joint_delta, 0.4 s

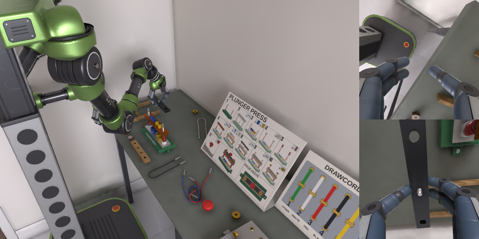R joints -46 23 90 -28 -83 -137, 505 153 880, 0 1 -100, -100 0 0, 24, tips 0 -20 144, 12 21 146, -12 21 146. L joints -2 -51 141 -20 -54 -148, 219 249 810, 0 0 -100, 91 41 0, 33, tips 0 26 146, 12 -25 146, -12 -25 146. Torso joints 594. Base. Camera -43 -1072 1679, 39 72 -57, 87 -50 -4

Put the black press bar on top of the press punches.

R554410724529398396485t500521491i500481493m500481493 L500500500499501501499i500500500m500500500 B500500500
